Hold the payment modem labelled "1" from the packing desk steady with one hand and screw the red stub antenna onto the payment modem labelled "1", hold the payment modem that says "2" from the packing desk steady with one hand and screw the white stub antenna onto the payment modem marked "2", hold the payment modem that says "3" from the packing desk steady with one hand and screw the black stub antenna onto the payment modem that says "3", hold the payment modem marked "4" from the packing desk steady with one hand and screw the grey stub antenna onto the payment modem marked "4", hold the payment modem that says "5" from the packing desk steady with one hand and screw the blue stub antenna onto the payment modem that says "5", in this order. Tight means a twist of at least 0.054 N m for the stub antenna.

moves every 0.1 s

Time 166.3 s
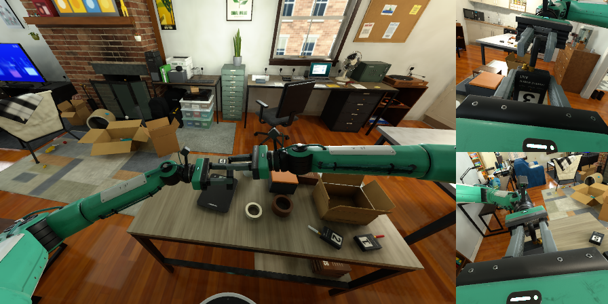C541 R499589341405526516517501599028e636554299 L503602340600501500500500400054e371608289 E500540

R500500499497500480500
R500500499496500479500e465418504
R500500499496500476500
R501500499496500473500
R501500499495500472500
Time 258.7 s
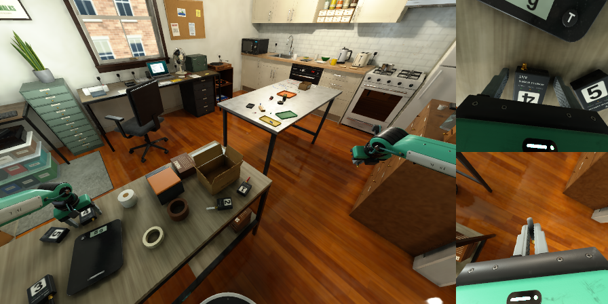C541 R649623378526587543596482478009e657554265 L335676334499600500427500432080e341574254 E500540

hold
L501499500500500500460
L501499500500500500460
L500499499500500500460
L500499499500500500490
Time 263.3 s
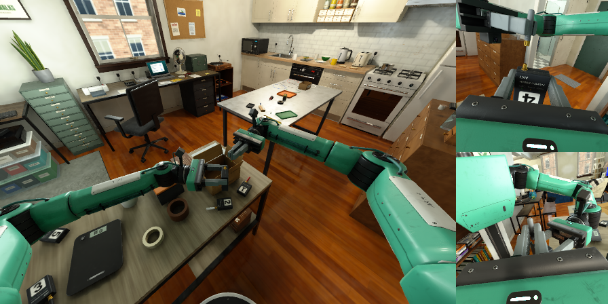C541 R502583343439500421421500561009e603580321 L499603340600500500500500400054e366598290 E500540

R494502499 L510496499
R498501499
hold
hold
hold
R500500498
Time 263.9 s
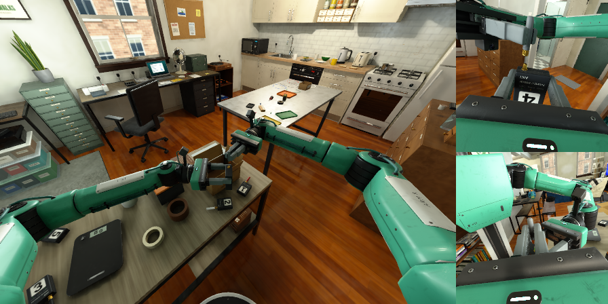C541 R499584343439500421421500561009e601581322 L502601340600500500500500400054e368598292 E500540

R500502498500500501500
R501504497499500502500
R501504497
R501504498500500501500
hold
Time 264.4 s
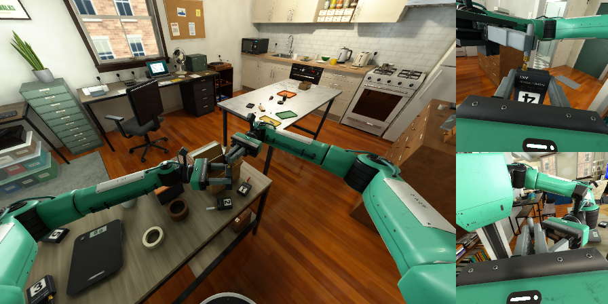C541 R499587342439498421421499561009e602583321 L502601340600500500500500400054e368598292 E500540

R500502499
hold
R500502498
R501502498
hold
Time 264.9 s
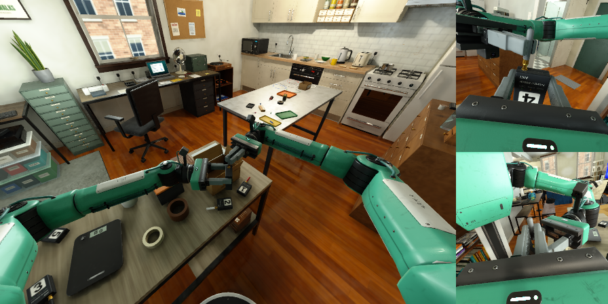C541 R499588342439498421421499561009e601583321 L502601340600500500500500400054e368598292 E500540

R501501499
R500500499500502500500
R500500499500504500500 L500499499
R501499498500509500500e514499494
R501499498500514500500
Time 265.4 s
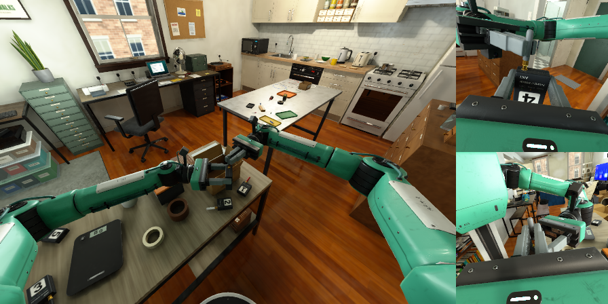C541 R499588342431498428428499569009e605584319 L502602340600500500500500400054e368598292 E500540

R501499498500516500500
R500500498500517500500
R499500499500518500500
R499500499500518500500
R500499498500518500500
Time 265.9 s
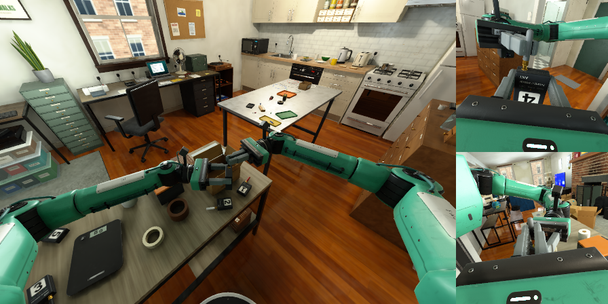C541 R499588343411498454454499589009e619586310 L502602340600500500500500400054e368599292 E500540

R500499498500517500500e522499483
R500500498500517499500
R499500498499518499500
R499500498499518500500
R499500498500517500500
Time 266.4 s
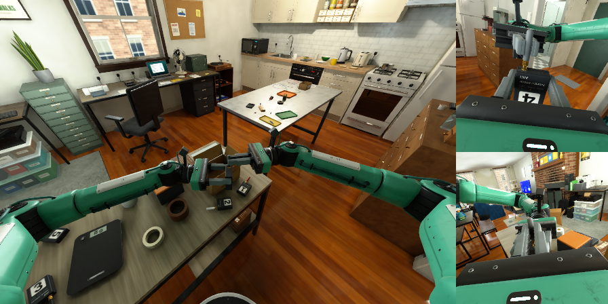C541 R499588343401497486486500599009e631586300 L502602340600500499499500400054e368599292 E500540

R499500498500517500500
R499500498499517499500
R500499498499516499500
R500499498499514500500
R500498498500509500500
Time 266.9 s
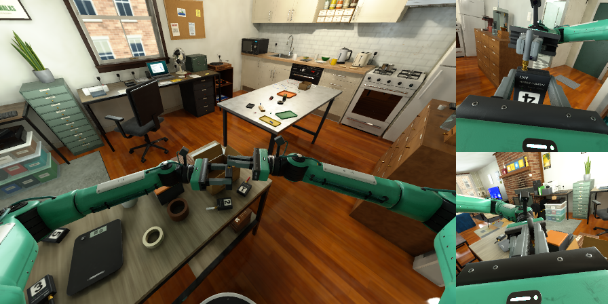C541 R499588344401498515515501599009e637588293 L502602340600500500500500400054e368599292 E500540

R499498498500504500500
R499497498
hold
hold
hold
R499498497500500500519
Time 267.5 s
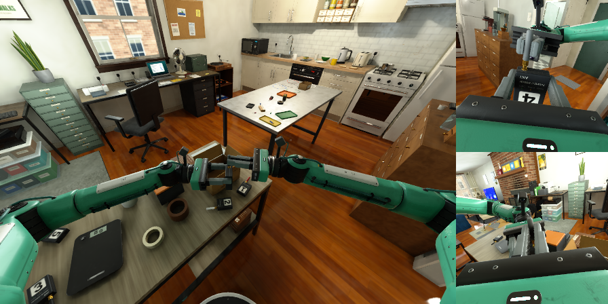C541 R499588344402498518518500598009e637588293 L502601340600499500500500400054e368599292 E500540

hold
hold
R500499499
R500499499499499498500
R500499499499499494500
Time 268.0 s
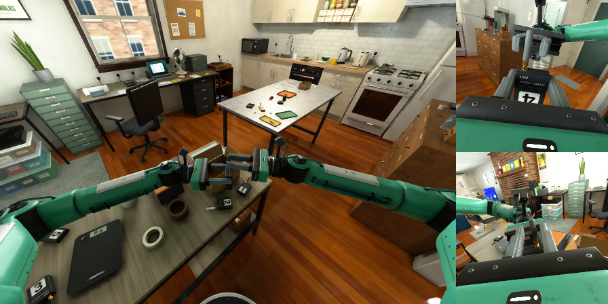C541 R499588343401499517517501599028e637586293 L502602340600500500500500400054e368599292 E500540

R499500499498500490500
R499500498497500486500
R500500499497500483500
R500500499497500481500e488424514
R500501499497500481500
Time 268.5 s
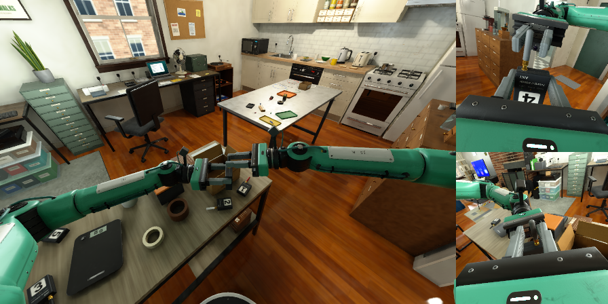C541 R499588343405525516517501599028e636555300 L502602340600500500500500400054e368599292 E500540

R501500499497500480500
R501500499496500478500e466418505
R500500499495500474500
R501500500495500472500e445416497
R501499500496500471500
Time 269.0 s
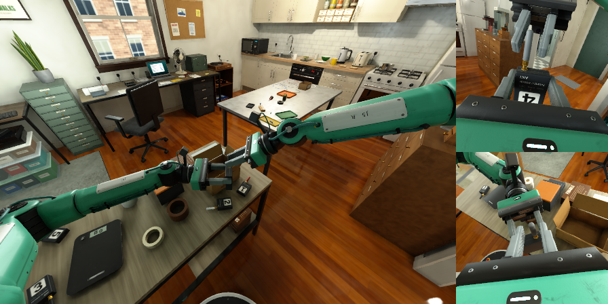C541 R499589343423563512517501599028e617511301 L502601340600500500500500400054e368599292 E500540

R501499499495500471500
R501499499495500472500
R502499499495500472500
R502499498495500472500e443476498
R501499498496500473500e453490505
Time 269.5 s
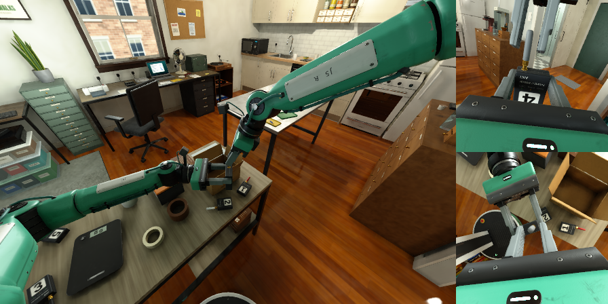C541 R500589343465594505518501598028e585486296 L502602340600500500500500400054e368599292 E500540

R501499499496500474500e460500510
R502499499496500479500e470506512
R502499499497499486500e484510513
R502500498500482492500e503518518
R502500498501460497500
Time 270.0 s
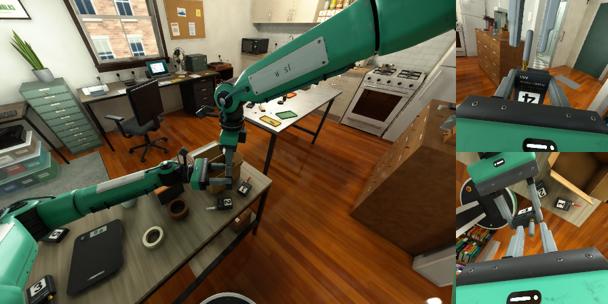C541 R500589343498600500508501600028e574489302 L502601340600500500500500400054e368598292 E500540

R502500499501447500500
R501499500501444501500e517523517
R500499499501443500500
R500499498501443500500e513522515
R501500498501444500500
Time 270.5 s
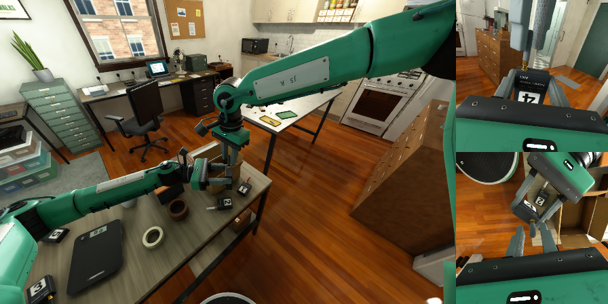C541 R500589343499600500426499567028e583501310 L502601340600500500500500400054e368598292 E500540

R501500499501444500500e511521512
R501500499501443500500
R501499499501443500500e508521511
R501499499500443500500
R500499499500443500500e506519509
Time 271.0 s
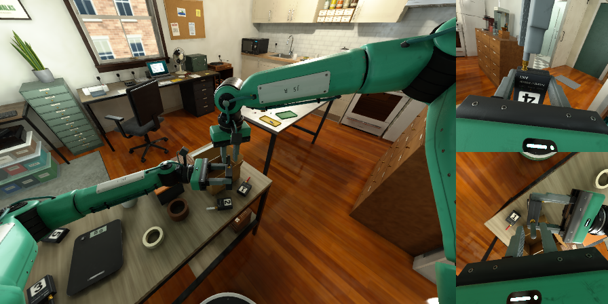C541 R500589343498600500405499468028e588512316 L502602340600500500500500400054e368598292 E500540

R500500499501444500500
R500499498501444500500e505517507
R501500498501460500500
R501499499501483500500
R501499499500496500500
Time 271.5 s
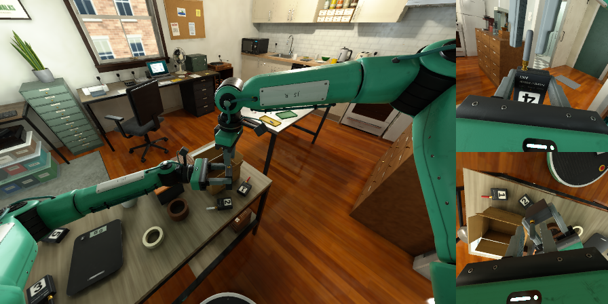C541 R500589343498600501465500406028e591518319 L502601340600500500500500400054e368598292 E500540

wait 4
R501499498
hold
hold
R500501499500500499497
R500503500499500498500
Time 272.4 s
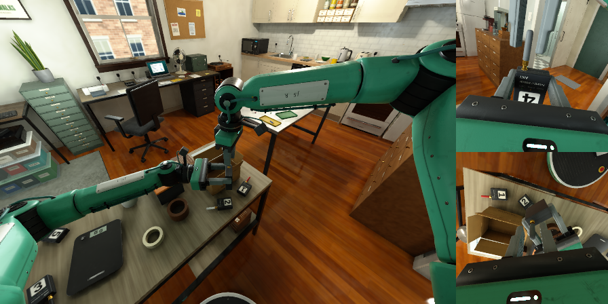C541 R500589343499600500465500406027e590519319 L502601340600500500500500400054e368598292 E500540

R500502500499500498497
R500500499500500499497
R500499498500500500497
R500499498500500500497
R501499499500500500497
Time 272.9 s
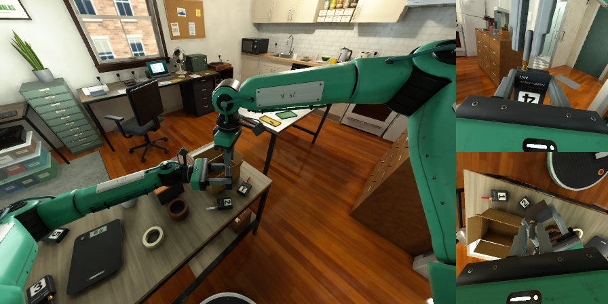C541 R500590343501600499465499406019e589519319 L502601340600500500500500400054e368598292 E500540

R501499499501500500497
R501499499500500501497
R501499499500500501497
R501500499500500500497
R501500499500500500497
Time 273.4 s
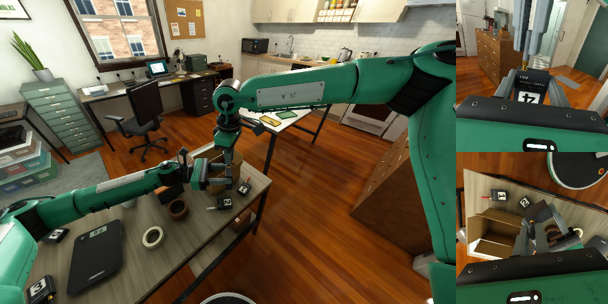C541 R500590343500600499465500406012e589519319 L502601340600500500500500400054e368598292 E500540

R500499499500500500497
R501499499
R501499499501500500497
hold
R501499499
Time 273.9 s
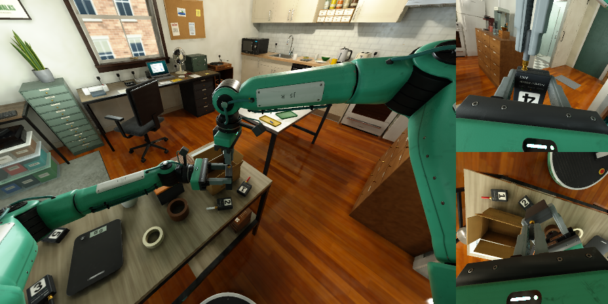C541 R500590343500600500465500406009e589519319 L502601340600500500500500400054e368598292 E500540

R501499499500504500500
R501499499500525500500e496492498
R501499499501548500500
R501499499501558499500e492482493
R501499499501560499500
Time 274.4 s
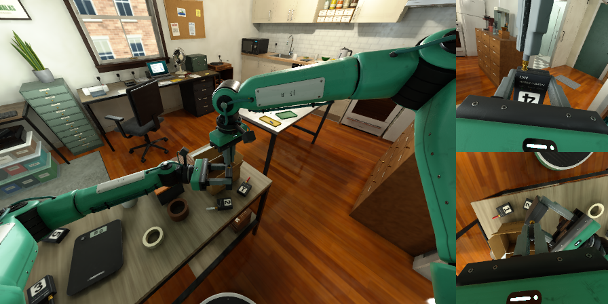C541 R500590343500600499419500441009e587514317 L502602340600500500500500400054e368599292 E500540

R501499499501560500500e491481491
R501499499501560500500
R501499499501561499500e488480490
R501499499501561499500
R501499499501560499500e485479489
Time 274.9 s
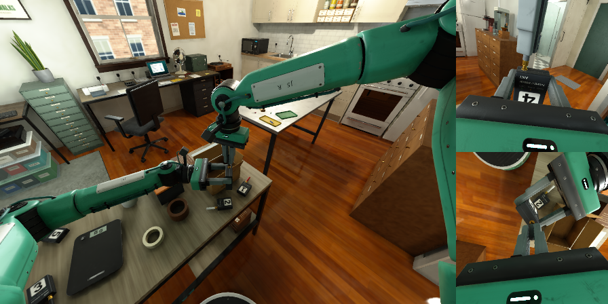C541 R500590343501600499412501547009e582503312 L502601340600500500500500400054e368599292 E500540

R501499499501560499500
R502499499501560499500e482479486
R502499499501560499500
R501498499501560499500e478479484
R501498499501561499500
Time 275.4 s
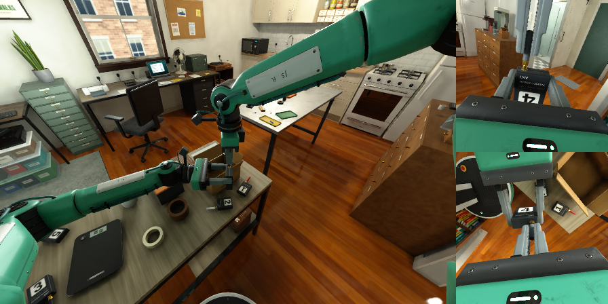C541 R500590343500600499504501600009e573491304 L502601340600500500500499400054e368599292 E500540

R501499499501560499500e481486489
R502499499501560499500e492496497
R502499499501560499500e498501501
R502499499500560499500e498502501
R502499499500560499500e497500500
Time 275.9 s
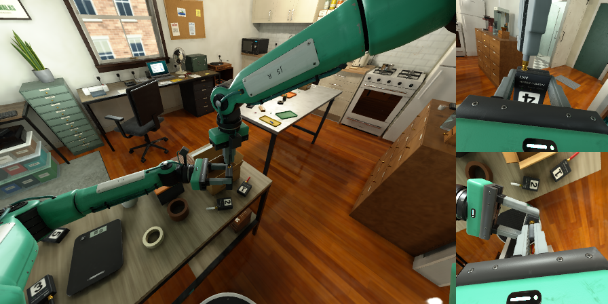C541 R500590343500600499592500540009e568487300 L502601340600500500500499400054e368598292 E500540

R501498498501560499500e496499500
R501498498501560499500e496499500
R501499499500561499500e496500500
R501499499500560499500e498502502
R501498499500560499500e500502502
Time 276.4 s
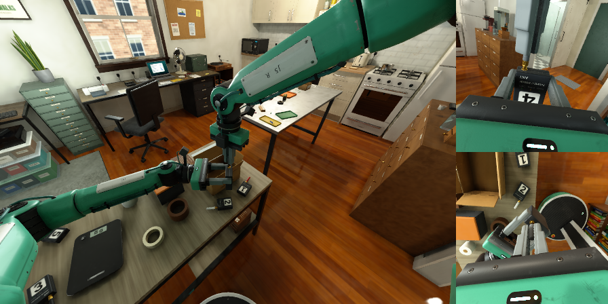C541 R500590343500600499576499435009e567486299 L502601340600500500500500400054e368598292 E500540

R501498499501561500500e499501501
R501499499501561500500
R501498498500560500500
R501498498500556499500
R501498499500535499500
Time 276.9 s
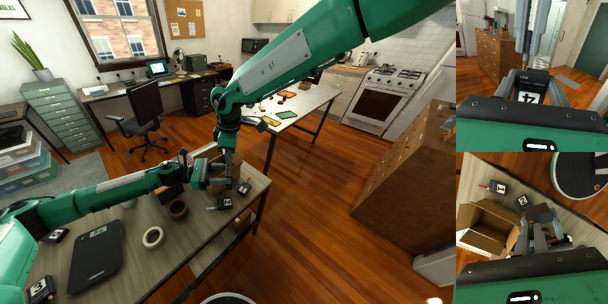C541 R500590343500600499477499403009e559481293 L502601340600500500500500400054e368598292 E500540

R501498500500513500500
hold
hold
hold
hold
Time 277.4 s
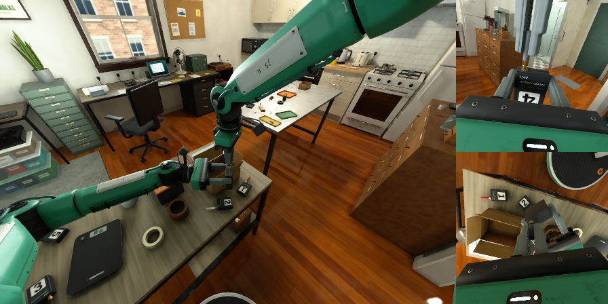C541 R500590343500600499465499406009e557480292 L502601340600500500500500400054e368598292 E500540

R501498498501500500507
hold
R502499499500500500500
hold
R501500499500486500500
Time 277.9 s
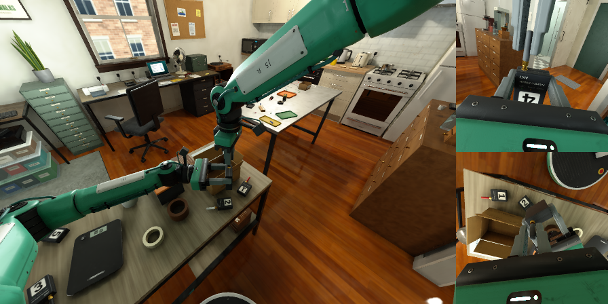C541 R500590343500600500465500406016e557480292 L502602340600500500500500400054e368599292 E500540

R501499499500463500500
R501499498499446500500e535523528
R501500499499441501500e540531533
R502500500499441501500
R501500499500440501500
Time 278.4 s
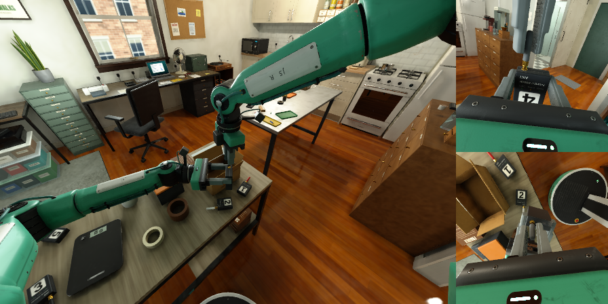C541 R500590343500600499553499415016e572491303 L502602340600500500500500400054e368598292 E500540

R500499498500440501500
R500499498500441500500
R501499499500440500500
R501500499499440501500e513523514
R501500499499440501500
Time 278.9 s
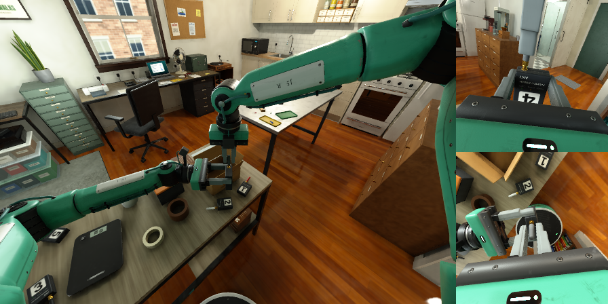C541 R500590343501600499599499510016e582503312 L502601340600500500500500400054e368598292 E500540

R501499499499441501500
R501500498499441500500
R501500499500440500500e507520510
R500500499500440501500
R500499498499440501500
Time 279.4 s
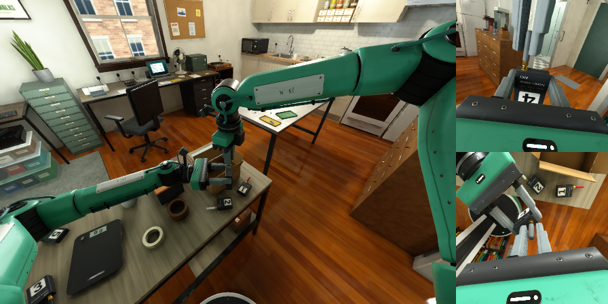C541 R500590343501600500535500594016e587514317 L502601340600500500500500400054e368598292 E500540

R501499499499440500500e506518508
R501499499499440500500
R501499499499440500500
R501500499499440501500e504517506
R501500499499440501500
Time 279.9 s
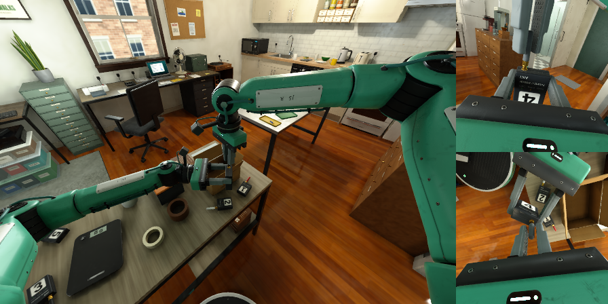C541 R500590343501600499431501573016e590523321 L502602340600500500500500400054e368598292 E500540

R501499498500441500500
R500499499500441500500e501514505
R500499499499440500500
R501499499499440500500
R501500499499440500500e502514504
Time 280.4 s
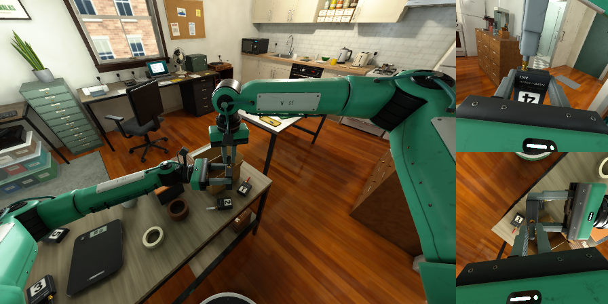C541 R500590343501600500402501482016e591531324 L502601340600500500500500400054e368598292 E500540

R501500498499440500500
R500499498499440500500
R501499499499453500500
R501499499500477500500
hold
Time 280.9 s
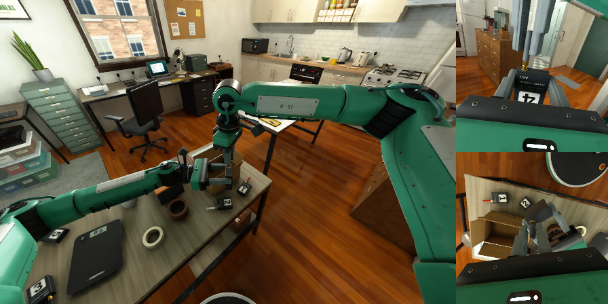C541 R500590343501600499460500408016e591537325 L502601340600500500500500400054e368598292 E500540

hold
hold
R500499499500500500497
hold
R501499499500500501497
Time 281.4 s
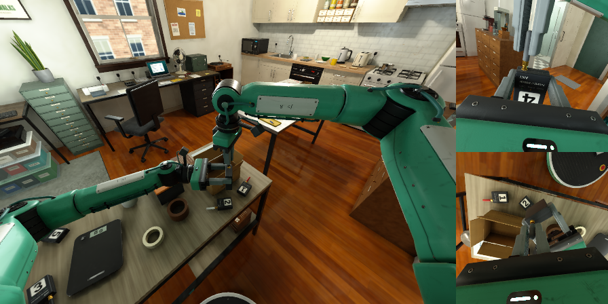C541 R500590343501600500460500408013e591536325 L502601340600500500500500400054e368598292 E500540

hold
R501499499500500500497
R501499499
R501499499500513500500e499495499
R501499499501537500500
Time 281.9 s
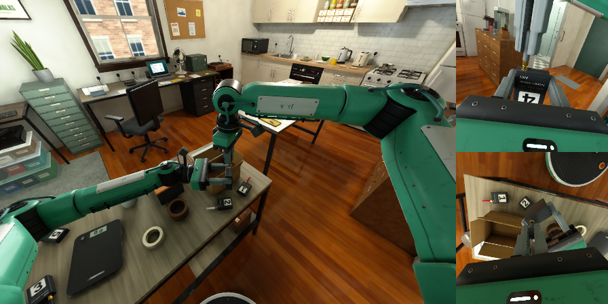C541 R500590343500600499454499411009e591536325 L502602340600500500500500400054e368598292 E500540

R501499499501554499500
R501499499501560499500e498488497
R501499499501561500500
R501499499501561500500e499486496
R501499499501560500500
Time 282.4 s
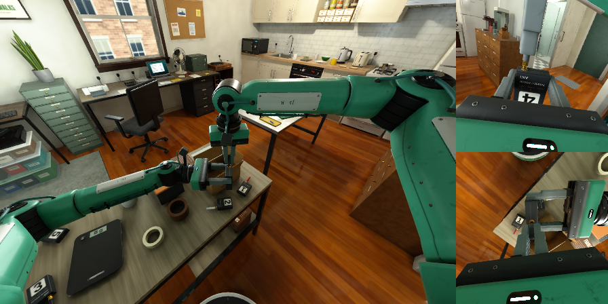C541 R500590343500600499400500498009e591529323 L502601340600500500500500400054e368598292 E500540

R501499499501560499500
R501500499501560499500e496486496
R501499499501561500500
R501499498501561500500
R501499499501560499500e494483494
